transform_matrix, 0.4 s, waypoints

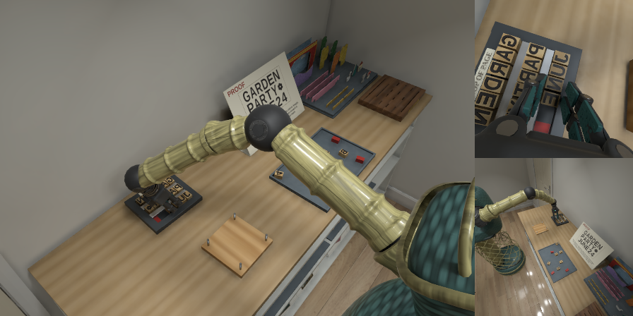R 904 -98 54, 1 -43 -90, -100 -3 0, 38. Base. Camera 124 343 1149, 50 -50 -71, -70 -71 1
matrix: 0.027 -1.000 0.014 0.904 -0.903 -0.031 -0.428 -0.098 0.428 -0.001 -0.904 0.054; gripper: 0.038
base: 0.000 0.000 0.000

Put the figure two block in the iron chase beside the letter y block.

matrix: 0.028 -1.000 0.013 0.883 -0.910 -0.031 -0.414 -0.140 0.414 -0.001 -0.910 0.085
